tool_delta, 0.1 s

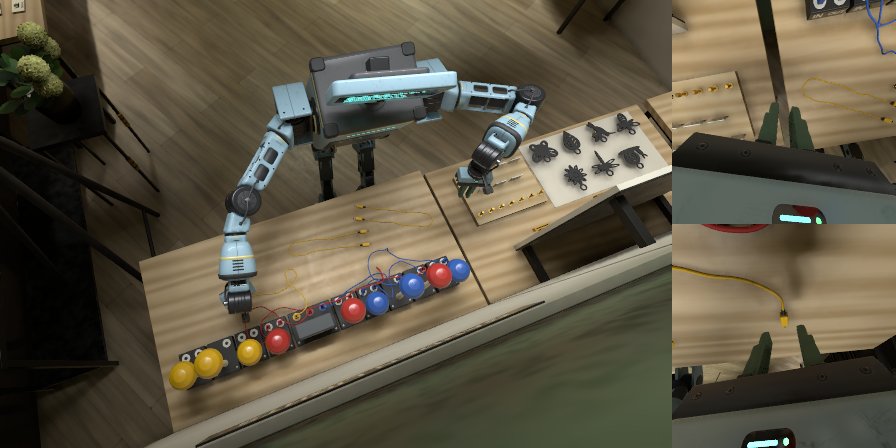R -299 1343 257, -27 87 41, -84 0 -55, 36. L 524 1203 574, 0 98 -19, -100 0 3, 16. Base. Camera 2208, 4 94 35, 100 -5 0

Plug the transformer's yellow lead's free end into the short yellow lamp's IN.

R507499513496493491500 L501500501 B500500500
